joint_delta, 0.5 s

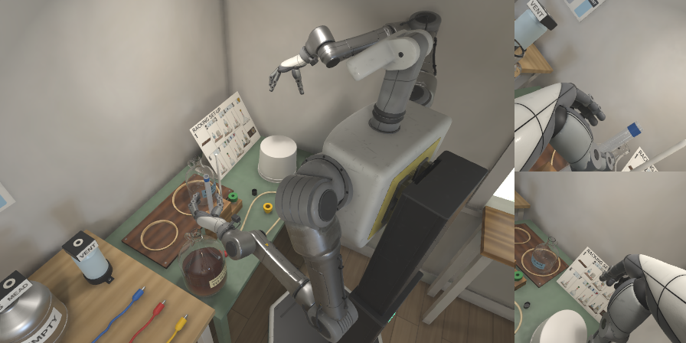R joints 85 86 -81 133 73 -50 46, 576 -244 497, 1 0 -100, 87 50 1, 104, tips 9 -10 133, 25 112 135, 7 113 135, -11 113 131. L joints -26 0 -10 117 -27 -2 114, 490 234 282, 79 -61 0, -61 -79 1, 52, tips 13 -17 134, 25 -85 135, 6 -85 135, -11 -86 131. Torso joints 831. Base. Camera -186 598 1107, 54 -49 -69, -67 -74 0

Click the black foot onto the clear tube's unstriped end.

R500500500501500500501500t500500500i500500500m500500500r500500500 L547466493470485477474487t501494500i500508500m500508500r500508500 B500500500
